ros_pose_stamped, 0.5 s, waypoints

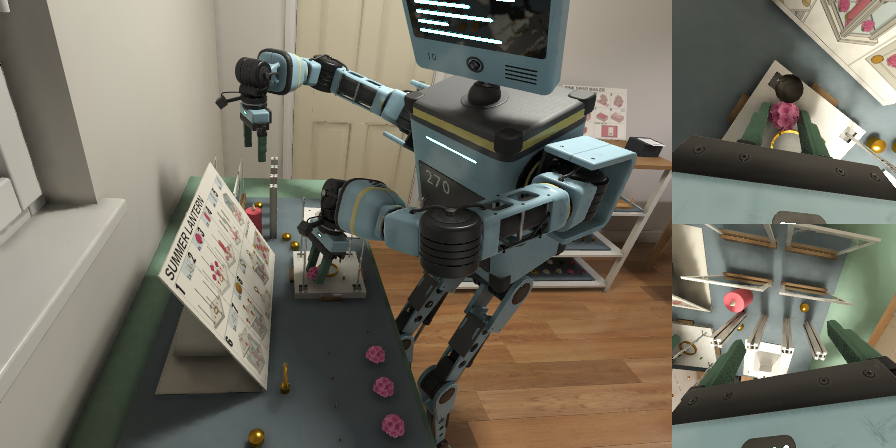R 484 -401 1092, 1 0 -100, 0 -100 0, 110. L 459 -33 911, 25 1 -97, 3 -100 0, 38. Base. Camera 827 648 1514, -45 -73 -51, -88 47 8
right_pose: {position: {x: 0.4843, y: -0.4006, z: 1.0920}, orientation: {x: -1.000, y: 0.000, z: -0.003, w: 0.002}}
right_gripper: {position: 0.1100}
left_pose: {position: {x: 0.4593, y: -0.0328, z: 0.9113}, orientation: {x: -0.992, y: -0.017, z: -0.127, w: 0.003}}
left_gripper: {position: 0.0383}
base: {forward: 0.0000, left: 0.0000, turn_left: 0.000}

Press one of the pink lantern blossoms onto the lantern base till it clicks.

right_pose: {position: {x: 0.4842, y: -0.4006, z: 1.0922}, orientation: {x: -1.000, y: 0.000, z: -0.003, w: 0.003}}
left_pose: {position: {x: 0.4606, y: -0.0327, z: 0.8995}, orientation: {x: -0.991, y: -0.017, z: -0.131, w: 0.000}}
left_gripper: {position: 0.0252}
